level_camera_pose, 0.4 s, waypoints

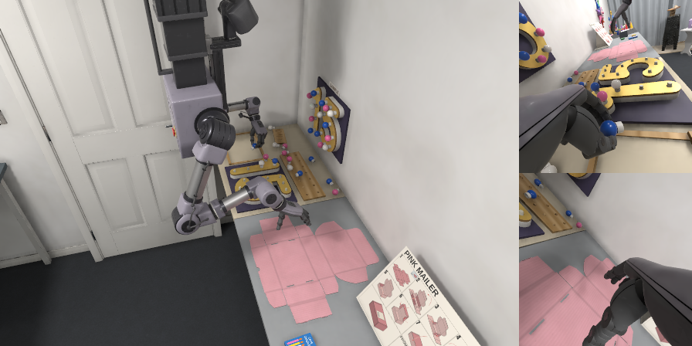R 113 1118 1042, 4 99 -10, 92 0 39, 96, tips 15 -12 123, 26 105 124, 5 106 125, -16 106 122, -40 102 103. L -45 1193 1724, -22 95 -23, -66 3 75, 23, tips 15 -26 124, 22 -64 125, 5 -64 125, -11 -40 59, -27 -38 54. Base. Camera 2082, -1 63 78, 100 2 0
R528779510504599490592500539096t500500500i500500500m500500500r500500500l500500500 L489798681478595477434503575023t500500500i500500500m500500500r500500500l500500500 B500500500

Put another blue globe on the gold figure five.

R528779510504599489592500539096 L496788667503600492443508582008t502482495i499509497m500508497r500499498l500499497
